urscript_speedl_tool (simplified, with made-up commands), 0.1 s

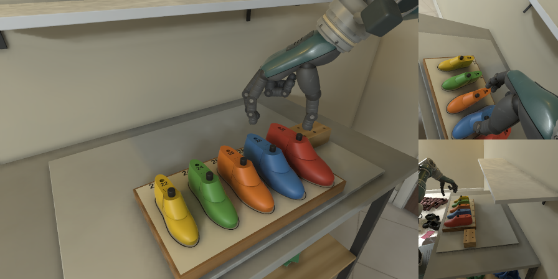R 115 200 376, 3 100 3, -93 2 36, 71, tips 15 3 125, 23 89 126, 6 89 125, -10 40 66, -22 39 60. Base. Camera 1226, -1 54 84, 100 1 0

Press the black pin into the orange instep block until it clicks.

speedl(in_tool([-0.049, -0.030, 0.109, -0.06, -0.14, -0.98]), a=5)
rq_move(79)
set_thumb([0.000, 0.036, 0.000])
set_index([0.000, -0.017, 0.000])
set_middle([0.000, -0.019, 0.000])
set_ring([0.000, 0.000, 0.000])
set_little([0.004, 0.000, -0.010])
set_base([0.000, 0.000, 0.00])
